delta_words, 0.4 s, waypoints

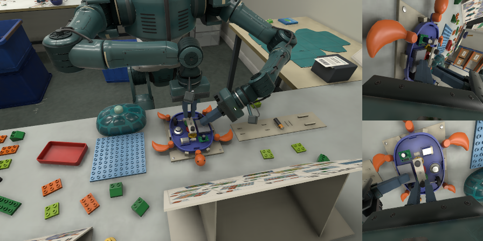R 20 435 470, 1 100 1, -98 1 -19, 13. L 70 465 461, -80 57 -16, -56 -82 -11, 0. Base. Camera 1316, -1 71 71, 100 2 0

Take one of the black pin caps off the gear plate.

R left 9 down 3 away 56 tipaway 0 close 13 L left 1 down 5 tipaway 0 B500500500
